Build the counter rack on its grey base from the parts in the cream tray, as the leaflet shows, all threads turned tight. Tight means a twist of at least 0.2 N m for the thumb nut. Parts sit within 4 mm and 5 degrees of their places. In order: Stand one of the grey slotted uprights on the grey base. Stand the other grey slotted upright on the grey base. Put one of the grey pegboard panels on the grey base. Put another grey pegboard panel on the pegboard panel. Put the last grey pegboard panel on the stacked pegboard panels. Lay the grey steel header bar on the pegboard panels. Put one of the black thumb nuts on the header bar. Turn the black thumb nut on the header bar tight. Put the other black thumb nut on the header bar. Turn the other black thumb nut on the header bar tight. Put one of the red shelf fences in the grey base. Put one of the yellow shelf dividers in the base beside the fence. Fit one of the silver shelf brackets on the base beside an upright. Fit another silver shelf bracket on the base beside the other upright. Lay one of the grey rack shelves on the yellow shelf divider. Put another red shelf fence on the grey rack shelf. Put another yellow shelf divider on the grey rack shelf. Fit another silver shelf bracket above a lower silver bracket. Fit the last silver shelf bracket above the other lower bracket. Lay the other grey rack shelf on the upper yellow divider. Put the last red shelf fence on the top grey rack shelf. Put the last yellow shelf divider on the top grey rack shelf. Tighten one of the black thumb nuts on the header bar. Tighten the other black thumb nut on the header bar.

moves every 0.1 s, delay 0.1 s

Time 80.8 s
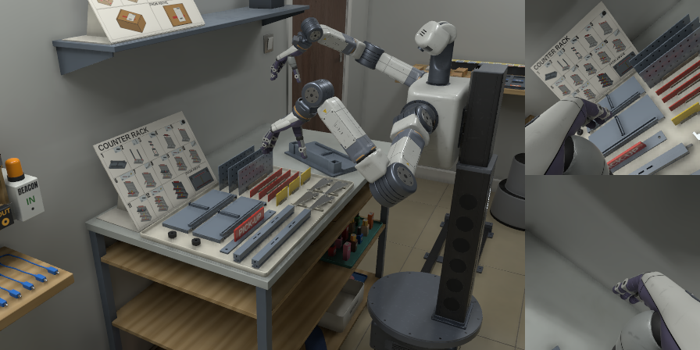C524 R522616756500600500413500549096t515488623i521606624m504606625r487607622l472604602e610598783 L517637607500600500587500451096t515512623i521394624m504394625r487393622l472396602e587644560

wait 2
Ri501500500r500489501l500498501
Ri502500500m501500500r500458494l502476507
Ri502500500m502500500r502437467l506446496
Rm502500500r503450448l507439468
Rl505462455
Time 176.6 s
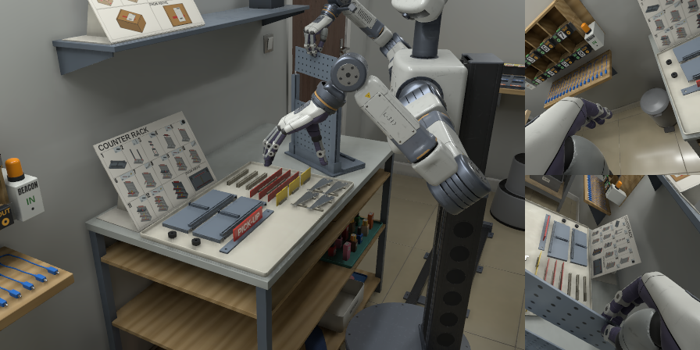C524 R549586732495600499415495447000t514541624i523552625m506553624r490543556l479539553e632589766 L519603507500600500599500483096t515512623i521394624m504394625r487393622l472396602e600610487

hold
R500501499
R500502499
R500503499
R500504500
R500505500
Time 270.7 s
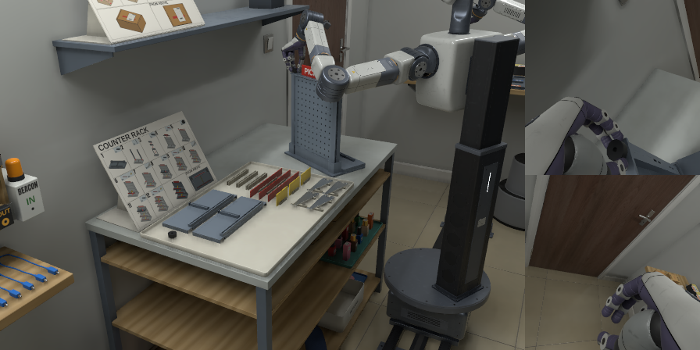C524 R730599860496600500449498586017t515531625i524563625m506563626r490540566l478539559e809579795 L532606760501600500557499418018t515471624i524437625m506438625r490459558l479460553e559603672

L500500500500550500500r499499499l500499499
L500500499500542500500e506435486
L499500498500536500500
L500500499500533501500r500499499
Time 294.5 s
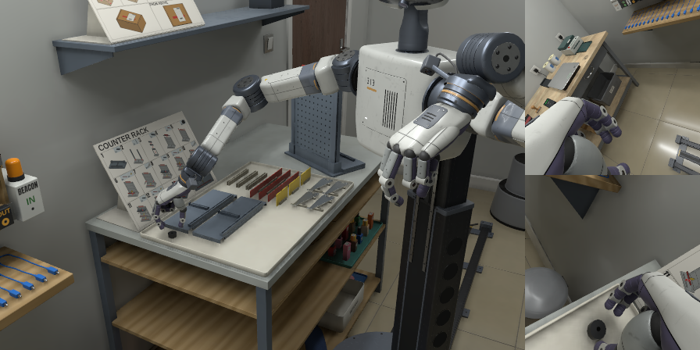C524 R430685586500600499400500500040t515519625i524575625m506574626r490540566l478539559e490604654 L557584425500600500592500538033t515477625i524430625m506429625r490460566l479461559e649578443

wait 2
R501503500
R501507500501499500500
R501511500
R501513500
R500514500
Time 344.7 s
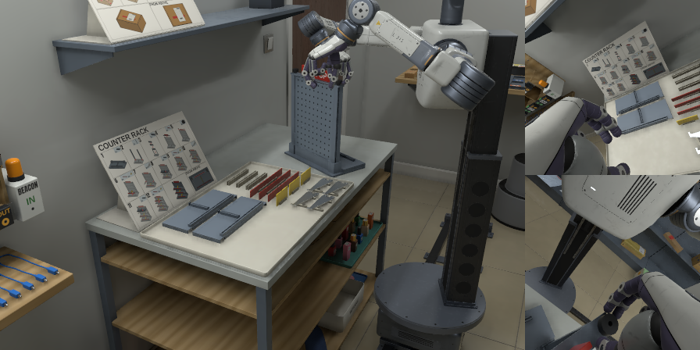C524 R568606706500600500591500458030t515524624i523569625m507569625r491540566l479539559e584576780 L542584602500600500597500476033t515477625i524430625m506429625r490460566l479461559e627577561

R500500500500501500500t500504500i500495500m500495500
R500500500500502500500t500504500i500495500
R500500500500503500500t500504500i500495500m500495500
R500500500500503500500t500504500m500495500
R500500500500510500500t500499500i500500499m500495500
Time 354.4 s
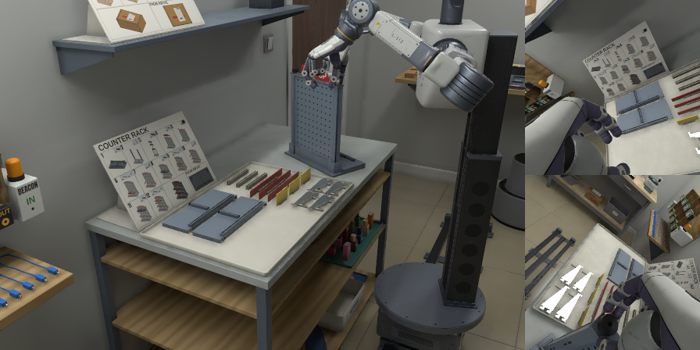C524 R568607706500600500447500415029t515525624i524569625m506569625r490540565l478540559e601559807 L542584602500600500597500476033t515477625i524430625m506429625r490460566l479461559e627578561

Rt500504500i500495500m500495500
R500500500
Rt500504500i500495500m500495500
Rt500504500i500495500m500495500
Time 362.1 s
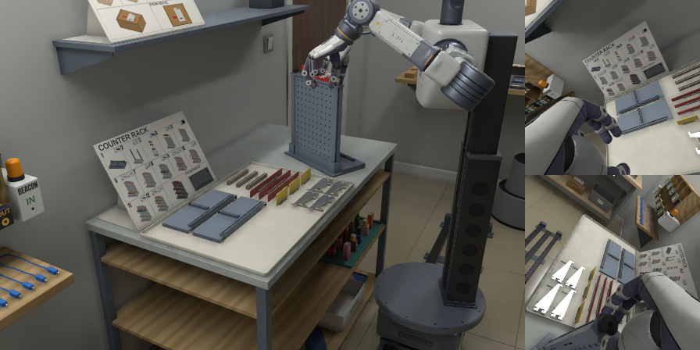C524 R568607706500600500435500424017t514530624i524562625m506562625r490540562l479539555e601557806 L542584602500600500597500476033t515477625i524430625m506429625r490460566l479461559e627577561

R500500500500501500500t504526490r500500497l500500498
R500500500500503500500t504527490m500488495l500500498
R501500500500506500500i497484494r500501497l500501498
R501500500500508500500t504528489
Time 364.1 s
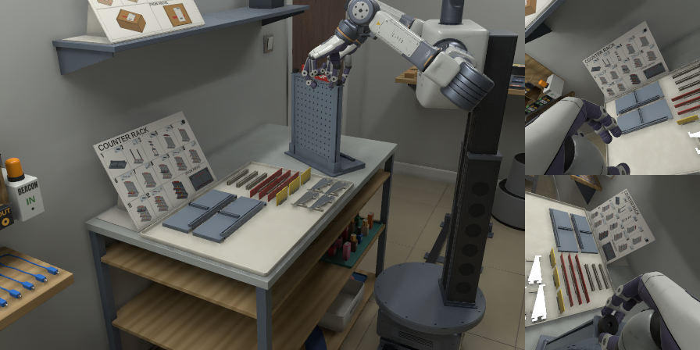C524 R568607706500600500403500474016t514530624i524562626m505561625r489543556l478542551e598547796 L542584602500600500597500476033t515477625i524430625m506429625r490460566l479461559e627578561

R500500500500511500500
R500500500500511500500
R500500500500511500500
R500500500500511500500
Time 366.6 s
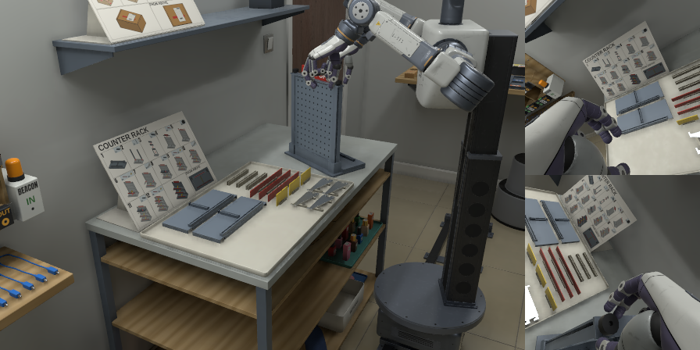C524 R568607706501600501401501489031t514524624i523570625m506570625r490541560l478540555e596543789 L542584602500600500597500476033t515477625i524430625m506429625r490460566l479461559e627578561

R499500501499451500500l501499504e513525538
R499500500499458500500r500499504
R499499499499469500500r500500502
R499499499499483500500l500500501
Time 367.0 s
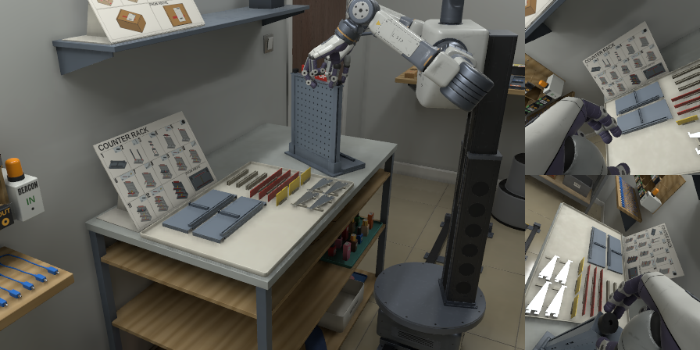C524 R568607706500600500425501434030t514524624i523570625m506569625r490540565l479539559e601552804 L542584602500600500597500476033t515477625i524430625m506429625r490460566l479461559e627578561

hold
R500500500500499500500
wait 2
Rt501504500i500496500m500496500
hold
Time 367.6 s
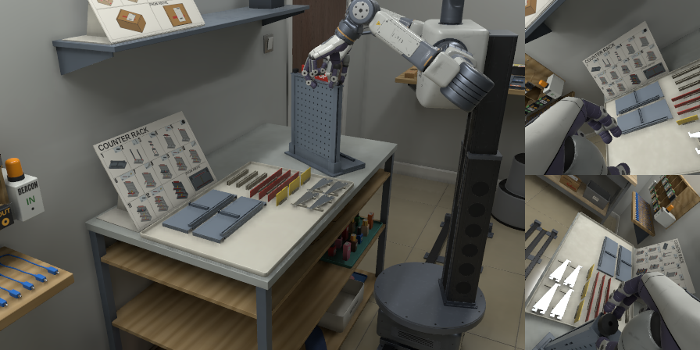C524 R568607706500600500432500427030t514524624i523570625m506569625r490540566l478539560e601555806 L542584602500600500597500476033t515477625i524430625m506429625r490460566l479461559e627578561

Rt500504500i500496500m500496500
Rt500503500i500496500m500496500
Rt500501500i500496500m500495500
Ri501500500m500499500
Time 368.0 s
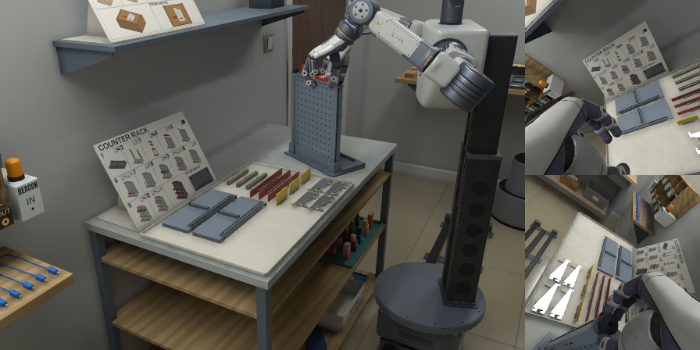C524 R568607706500600500432500427022t515528624i524565625m506565625r490540566l478539560e601555806 L542584602500600500597500476033t515477625i524430625m506429625r490460566l479461559e627578561

Rt501513496i499495498m500495497r500500499l501501499
Rt503527491i498489496m499490495r500500497l501500497
Rt504534486i497485495m499485493l501500497
R500500500500501500500t503532487i498485495r500500497l501500497
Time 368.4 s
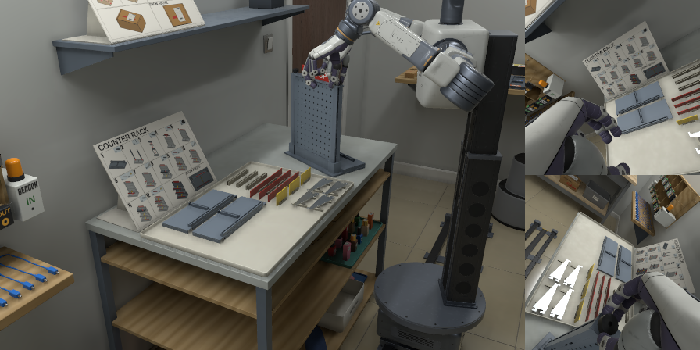C524 R568607706500600500432500427018t515530624i523564625m506564625r490540565l479539558e601555806 L542584602500600500597500476033t515477625i524430625m506429625r490460566l479461559e627578561

Rt503531486i498483494m500483492r500500497l501500497
Rt502524491i499487496m500486495
R500500500500501500500t501522492i498489496m499488495r500500497l500500498
R500500500500503500500r500501497l500500498
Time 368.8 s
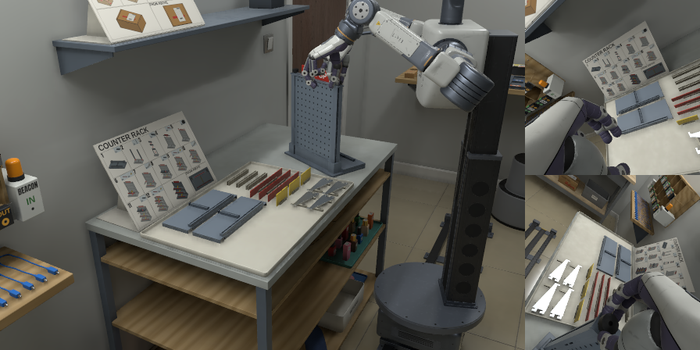C524 R568607706500600500431500428017t516531624i524563625m507564625r490540561l479539555e601555806 L542584602500600500597500476033t515477625i524430625m506429625r490460566l479461559e627578561

R500500500500506500500
R500500500500509500500i498489497r500501498l500501498
R500500500500510500500
R500500501500511500500
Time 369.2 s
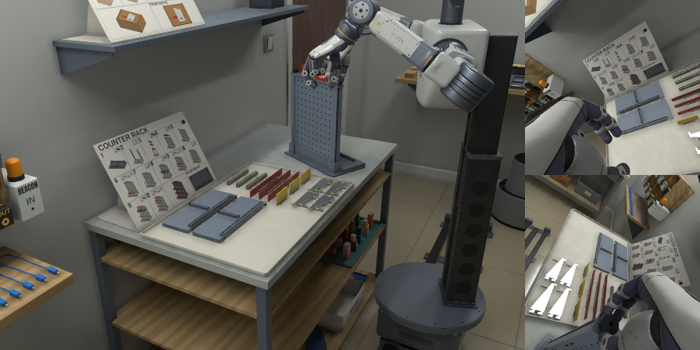C524 R568607706500600500426500433017t514531624i523563625m506564625r490541558l479539553e601554805 L542584602500600500597500476033t515477625i524430625m506429625r490460566l479461559e627578561

R500500501500511500500t504526490i498487496m500486494r500501499l500501499e500490494
R500500501500511500500t505529488i498486495m500484493
R500500501501511500500t505532486i498484494m499482492r500501499l500501499
R499500501501511500500r499501499l500501500
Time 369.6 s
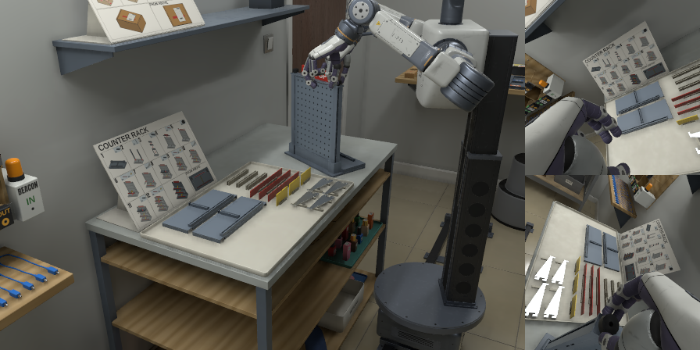C524 R568607706500600500417500444017t514531624i523563625m506564625r490542557l478541551e601551803 L542584602500600500597500476033t515477625i524430625m506429625r490460566l479461559e627578561

R499500501500512500500t506532486
R500500500500511500500r500501499
R500500500500511500500
R500500500500511500500
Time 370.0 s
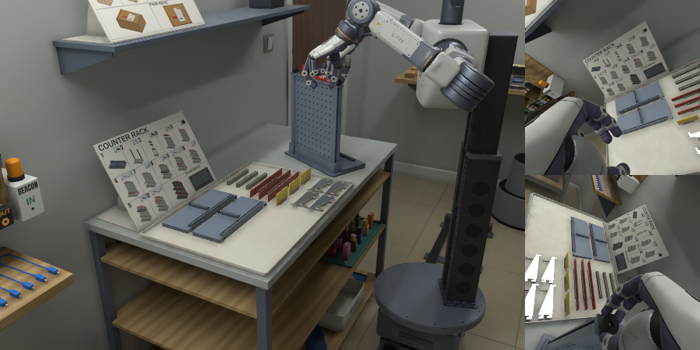C524 R568607706500600500409500457016t513532624i525562625m504563625r490542556l478542551e600549800 L542584602500600500597500476033t515477625i524430625m506429625r490460566l479461559e627578561

R500500501500512500500
R500500501500511500500
R500500501501511500500
R500500501501511500500t509531486
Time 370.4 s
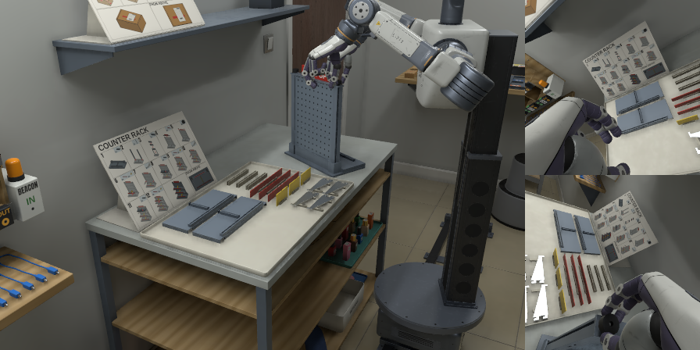C524 R568607706500600500404500472015t512532623i525562625m504563625r490543556l478542551e599547797 L542584602500600500597500476033t515477625i524430625m506429625r490460566l479461559e627578561

R499500500500511500500
R499500500500512500500
R500500501500510500500
R500500501500507500500e500493492
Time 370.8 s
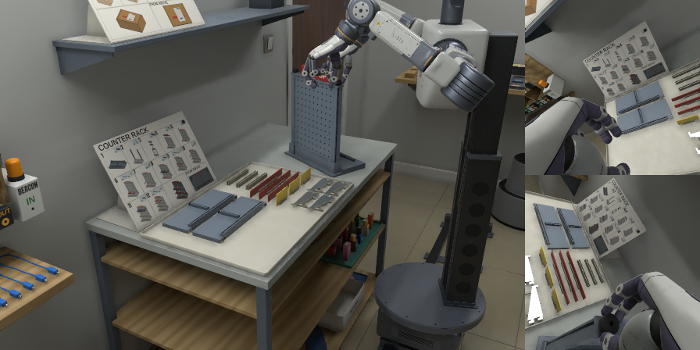C524 R568607706500600500401500486015t512532623i525562625m504563625r490543556l478542551e597545793 L542584602500600500597500476033t515477625i524430625m506429625r490460566l479461559e627578561

R500500501500505500500t510531486i496484493
R500500501500504500500
R500500501500504500500
R499500501500504500500
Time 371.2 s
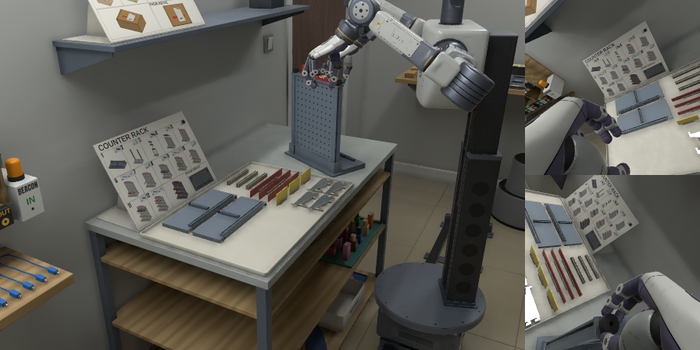C524 R568607706500600500400500494015t512532623i524562625m504563625r490543556l478542551e597543790 L542584602500600500597500476033t515477625i524430625m506429625r490460566l479461559e627578561

R499500500500506499500
R500500501500508499500
R500500501500509500500
R500500501500507500500
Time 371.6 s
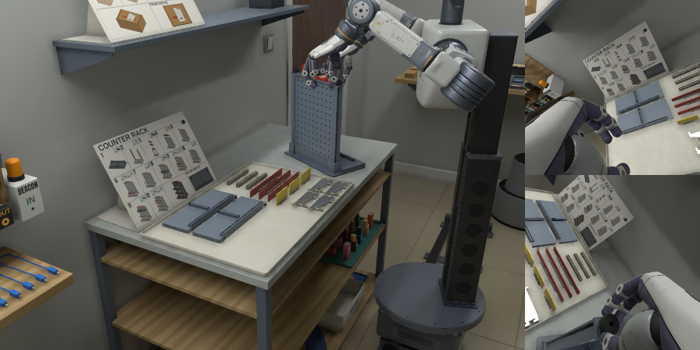C524 R569607706500600500400500503015t512532623i524562625m504563625r490543556l478542551e596542788 L542584602500600500597500476033t515477625i524430625m506429625r490460566l479461559e627578561

R499500501501505500500
R499500501500504500500t511531486i496483494
R499500501500504500500
R500500501500505500500
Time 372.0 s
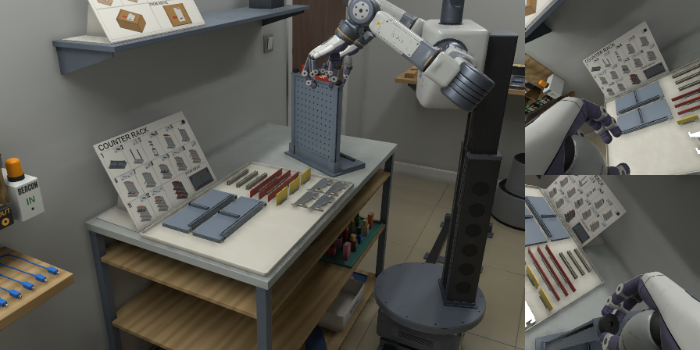C524 R568607706500600500400500508015t512532623i524562625m504563625r490543556l478542551e596541786 L542584602500600500597500476033t515477625i524430625m506429625r490460566l479461559e627578561

R500500501500505500500
R500500501500504500500
R500500501500504500500
R500500501501504500500
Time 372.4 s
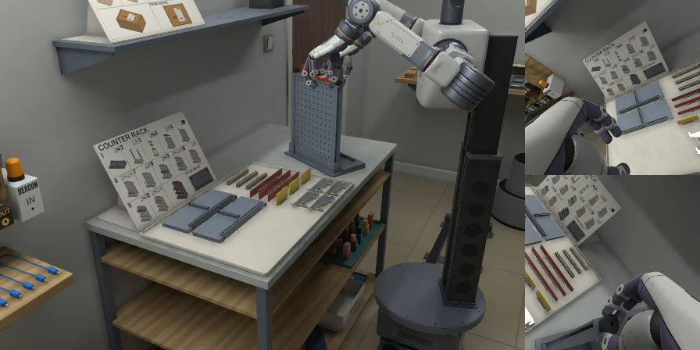C524 R568607706500600500401500514016t513532624i523563625m504563625r490543556l478542551e595541785 L542584602500600500597500476033t515477625i524430625m506429625r490460566l479461559e627578561

R500500501500505500500
R499500501500505500500
R499500501500504500500
R499500501500503500500
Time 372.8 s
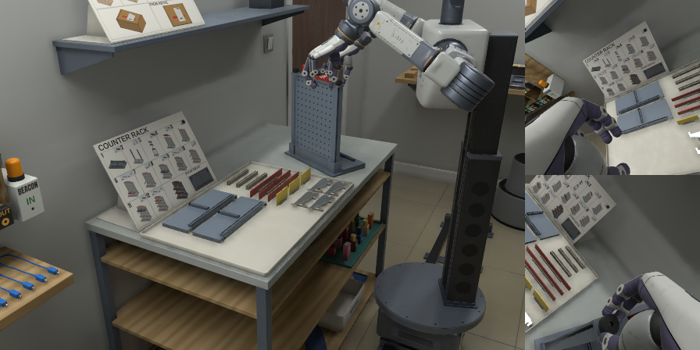C524 R569607706500600500402500519016t513532624i523562625m504563625r490543556l478542551e595541783 L542584602500600500597500476033t515477625i524430625m506429625r490460566l479461559e627578561

hold
R500500501500503499500
hold
R499500501500503500500t512532486i497482493
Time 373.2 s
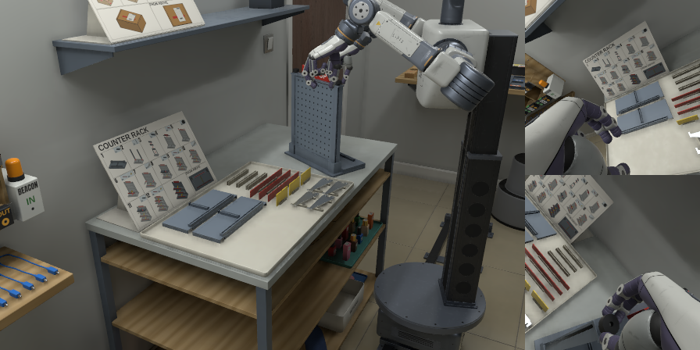C524 R569607706500600500402500521016t513532624i523562625m504563625r490543556l478542551e595540783 L542584602500600500597500476033t515477625i524430625m506429625r490460566l479461559e627578561

hold
R500500501
hold
hold
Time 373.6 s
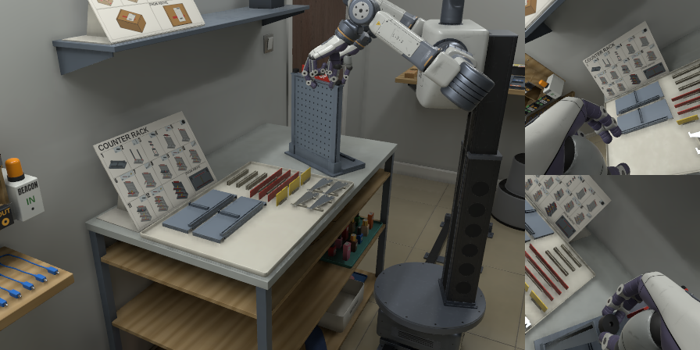C524 R568607706500600500403500523016t514531624i523562625m504563625r490543556l478542551e595540782 L542584602500600500597500476033t515477625i524430625m506429625r490460566l479461559e627578561

Rt506517495i498491497m501492497
Rt499500500i500499500m500499500
Rt500498500i500502500m500502500
Rt501497500i500505500m499504500
Rt502494500i500508500m500507500r500499502l500499501
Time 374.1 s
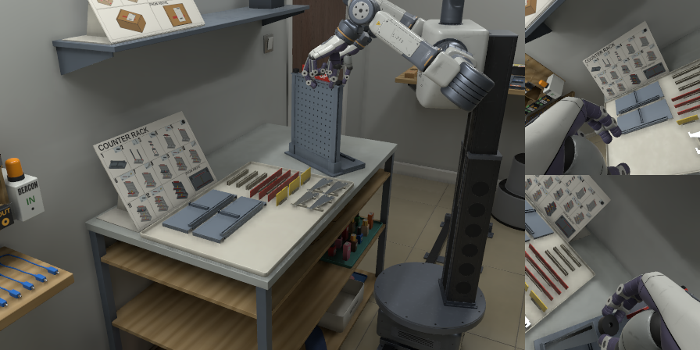C524 R568606706500600500403500524021t513528624i524564625m504564625r490543556l478542551e595540782 L542584602500600500597500476033t515477625i524430625m506429625r490460566l479461559e627578561

Rt502494500i500508500m501506500r500498506l500500503
Rt501496500i500503500m502503500r500498506l500499503
Rr500497504l501498506
Rm501500500r500499504l501499503
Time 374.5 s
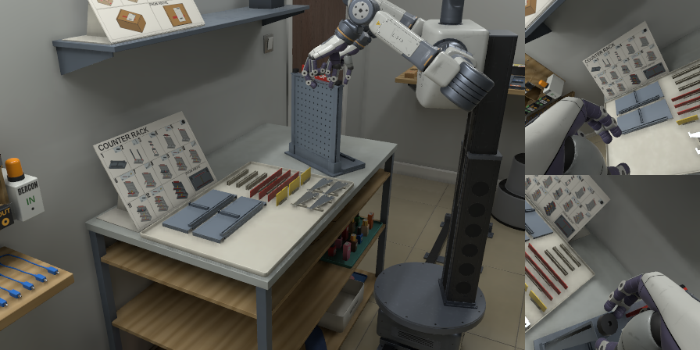C524 R568607706500600500403500524033t515523624i524571625m505570625r490541561l478541554e595540782 L542584602500600500597500476033t515477625i524430625m506429625r490460566l479461559e627578561

Rt500501500r500501503l500500503
Rr500501503l500500502
Rl501499502
Rl501500501
Rl500500501 Lt500494500i500506500m500505500
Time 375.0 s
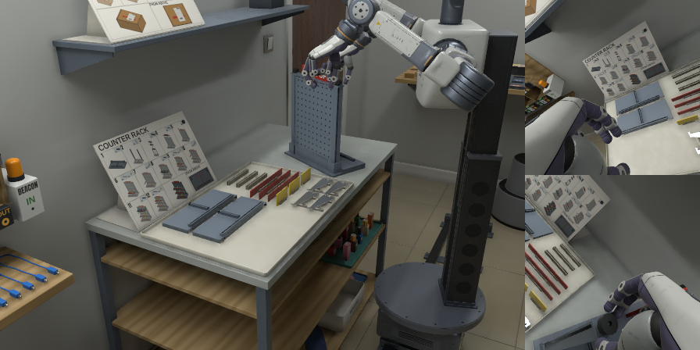C524 R568607706500600500403500524032t515523624i523571625m506570625r490540565l479539559e595540782 L542584602500600500597500476033t515477625i524430625m506429625r490460566l479461559e627578561

R500497500l500500501 Li500510500
R500494500 Lt500495500i500505500m500505500
R500488500 Lt500495500i499505500m500506500
R500484500 L500502502t500495500m500505500
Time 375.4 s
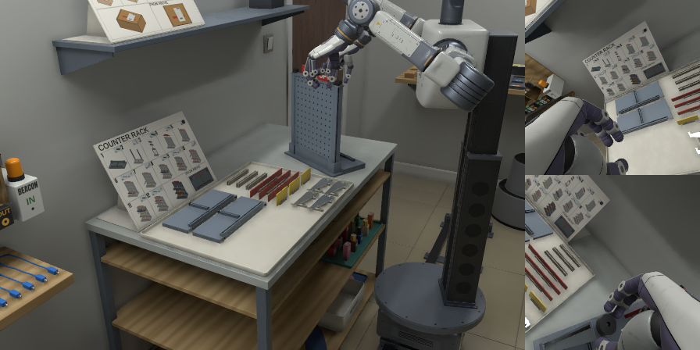C524 R568605706500600500403500524032t515523624i523571625m506570625r490540566l479539560e595540782 L542584602500600500597500476020t515471625i524437625m506435626r490460566l479461559e627578561

R500482500 L499506506501501500500t500497499i500502499m500502499
R500484500 L499513512502502500500t501488496i499506498m500506497r500500498l500500499e494514502
R499489500e505492500 L498523520503503500500t500499500i501500500m500501500r499500500l501500500e491524502
R499495500 L496532528504504501500i500499501
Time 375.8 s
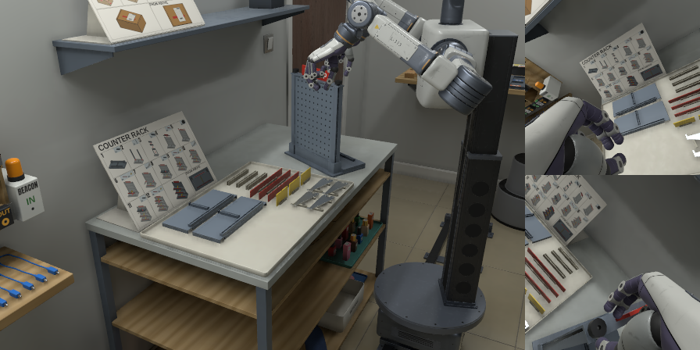C524 R569598706500600500403500524032t515523624i523571625m506570625r490540566l479539560e597537783 L542587605500600501597501474006t515463623i523442624m506441624r490460565l478461559e626580561

L495538534504505501500r500500501l500500501
L493543538505505501500
L492546539505505501500
L491548538504505501500
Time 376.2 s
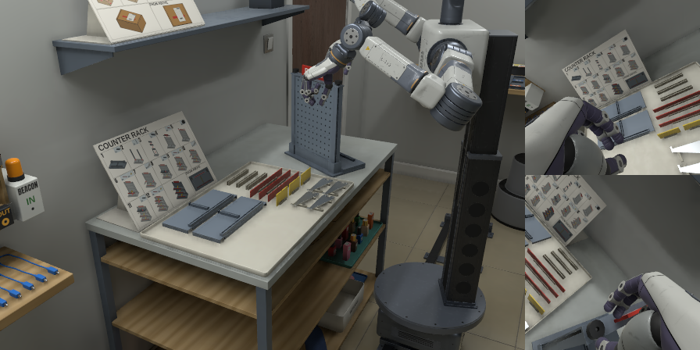C524 R568598706500600500403500524032t515523624i523571625m506570625r490540566l479539560e598536783 L540603619499600507595503468011t515466624i523440625m506440625r490460566l478461560e623591563

L489549536503506501500
L487549535503505501500
L485549534503505501500
L484550533502504501500
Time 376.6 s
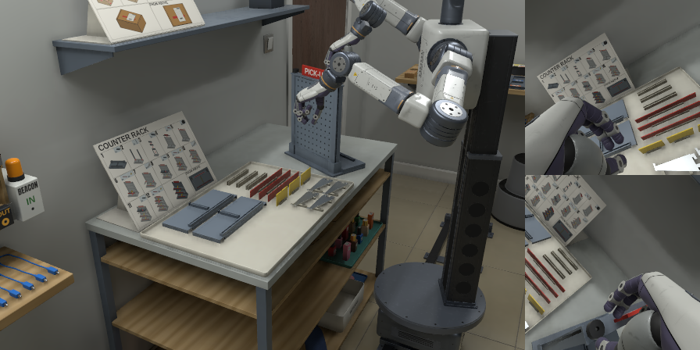C524 R568598706500600500403500524032t515523624i523571625m506570625r490540566l479539560e598536783 L535622633499599512592506462012t515467624i523440625m506440625r490460566l478461560e618603567

L483550532500504501500
L482550531499504500500
L480550531499504500500
L479549531498503501500
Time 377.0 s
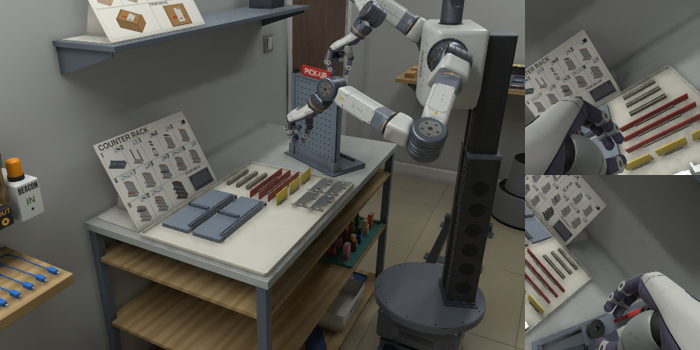C524 R568598706500600500403500524032t515523624i523571625m506570625r490540566l479539560e598536783 L528642646500599512590506456012t515467624i523440625m506440625r490460566l478461560e611618576

L479549531497502501500
L479549531497502501500
L478548531496502500500
L478547531496502500500
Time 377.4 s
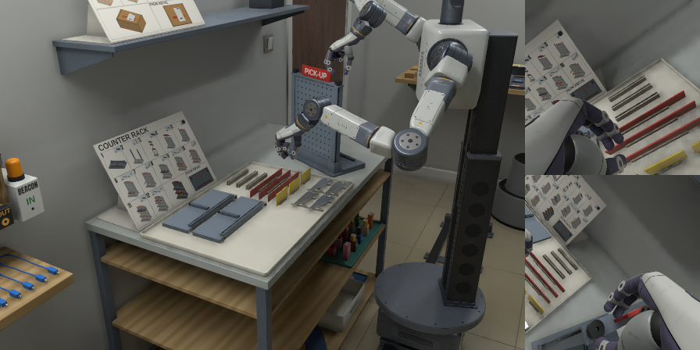C524 R568598706500600500403500524032t515523624i523571625m506570625r490540566l479539560e598536783 L520661658499600508588504453012t515467624i523440625m506440625r490460566l478461560e604630589

L479542530496501500500
R500500500 L482538527496501500500
L485530522496500500500
L489523517497500501500
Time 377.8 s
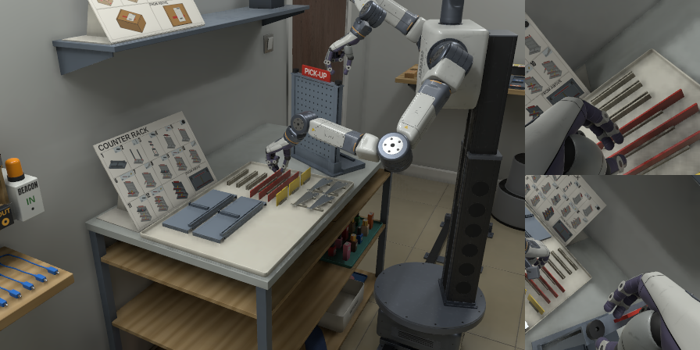C524 R568598706500600500403500524032t515523624i523571625m506570625r490540566l479539560e598536783 L512678670501600503587501451012t515467624i523440625m506440625r490460566l478461560e598637603

L493515511498500501500
L496509506
hold
L499501501500500500500
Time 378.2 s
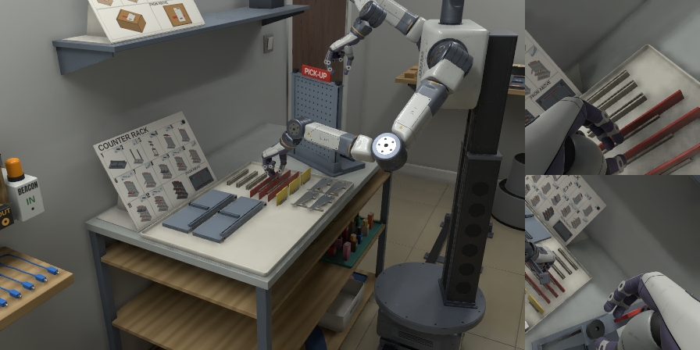C524 R568598706500600500403500524032t515523624i523571625m506570625r490540566l479539560e598536783 L510683674500600500587500451012t515467624i523440625m506440625r490460566l478461560e595639610

hold
L500500500
hold
L500502499
L500506499
L501511499
L501516500
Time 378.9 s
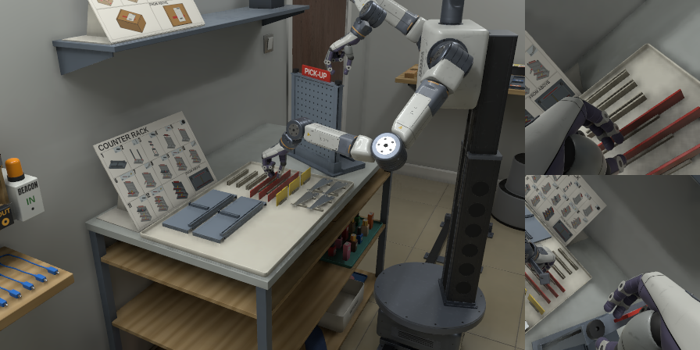C524 R568598706500600500403500524032t515523624i523571625m506570625r490540566l479539560e598536783 L509684674500600500587500451012t515467624i523440625m506440625r490460566l478461560e595640610

L501517500
L500513500
L500507500
hold
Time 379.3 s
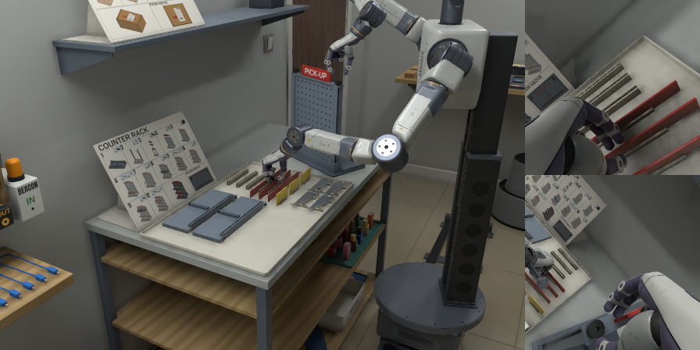C524 R568598706500600500403500524032t515523624i523571625m506570625r490540566l479539560e598536783 L510690673500600500587500451012t515467624i523440625m506440625r490460566l478461560e596641611

L500501500
hold
L500500500
Lt500495500i500505500m500505500
hold
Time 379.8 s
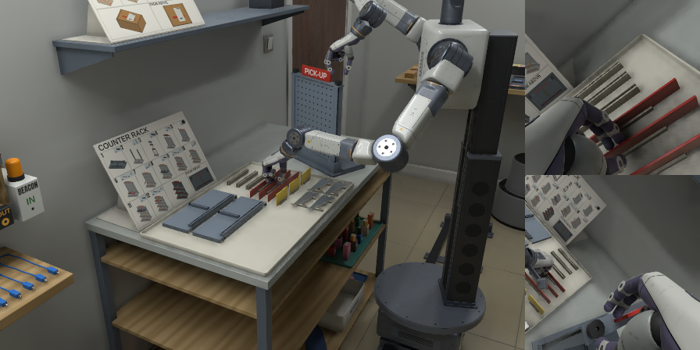C524 R568598706500600500403500524032t515523624i523571625m506570625r490540566l479539560e598536783 L510691674500600500587500451011t515466624i523440625m506440625r490460566l478461560e596641612

Lt500495500i500505500m500505500
Lt500495500i500506500m500505500
Lt500495500m500505500
Lt500496499i500502499m500502499
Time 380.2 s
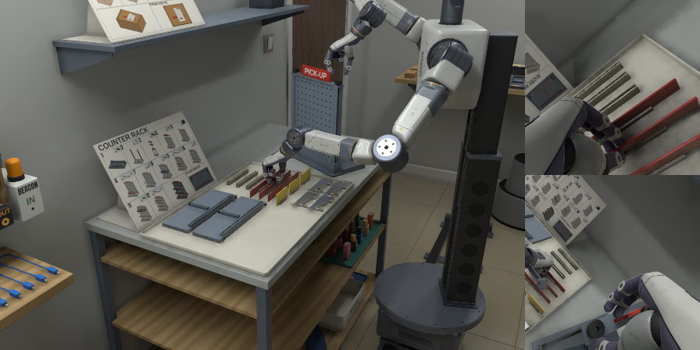C524 R568598706500600500403500524032t515523624i523571625m506570625r490540566l479539560e598536783 L510691674500600500587500451001t515462625i524446626m506446626r490460566l478461560e596641612

Lt501488495i498505497m500504497r500500498l501500498
Lt502481492i498508496m499507495r500500497
Lt502481492i498509496m499509495r500500497l501500497
Lt502481492i498511496m499510495r500500497
